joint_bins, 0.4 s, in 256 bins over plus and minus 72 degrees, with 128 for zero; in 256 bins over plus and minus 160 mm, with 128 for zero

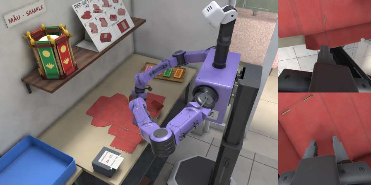R joints 67 16 97 85 -84 -82 18, 498 70 864, 5 33 -94, 96 -29 -5, 40. L joints 109 78 55 130 -65 -78 53, 369 240 910, -3 -23 -97, -31 -92 23, 0. Torso joints 775. Base. Camera -45 1104 1947, 35 -69 -63, -91 -42 -3

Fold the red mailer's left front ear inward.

126 127 127 131 124 128 111 109 128 142 124 139 116 120 154 0 129 128 128 128
